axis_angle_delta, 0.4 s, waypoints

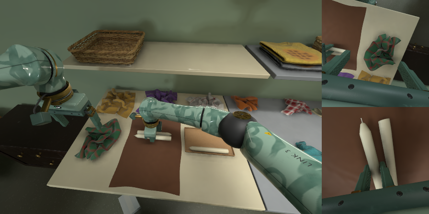R 458 81 853, 0 0 -100, 100 1 0, 22. L 361 297 1065, 1 0 -100, 1 100 0, 110. Base. Head 6 46. Camera 136 8 1406, 69 7 -72, 10 -100 0

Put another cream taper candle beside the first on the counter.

right position: 0.0 0.0 -1.6; rotation: 0.40 -0.76 0.51 0.1; gripper: 1.8
left position: 0.0 0.0 0.0
